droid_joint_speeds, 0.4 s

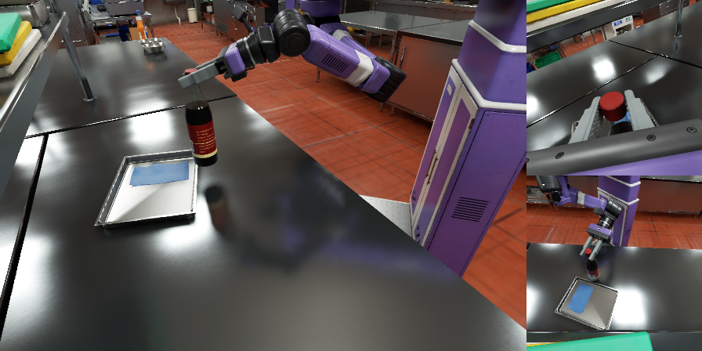R joints 46 -75 -117 101 -104 -53 -156, 516 590 872, 89 29 -35, 31 -95 -1, 35. Torso joints 281. Camera 108 1204 1083, 29 -77 -57, -95 -32 -4

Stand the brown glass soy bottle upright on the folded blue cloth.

[0.60, -0.10, -0.05, -0.56, -0.05, -0.07, 0.22, 1.00, 0.001]
